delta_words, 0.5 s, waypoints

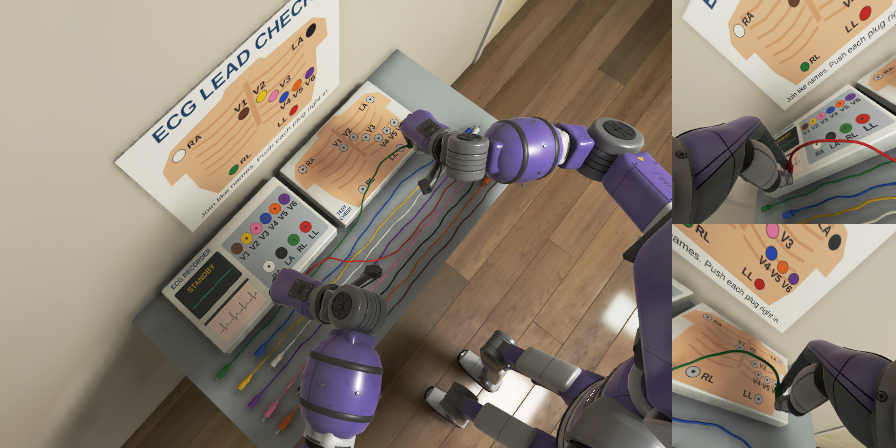R 158 908 454, 7 98 20, -57 -13 81, 0, tips 12 36 125, 16 58 126, 7 44 67, -10 42 59. L -92 892 125, -18 98 -8, 87 12 -48, 0, tips 12 -37 125, 16 -58 126, 7 -45 62, -10 -43 56. Base. Camera 1054, -1 96 29, 100 1 0

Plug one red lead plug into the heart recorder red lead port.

R left 46 near 27 tipnear 13 cw 2 tipleft 17t500509497i501493498m500500500r500500500 L right 6 away 79 tipaway 19 ccw 3 tipright 12t502486495i502514495m500500500r500501500 B500500500
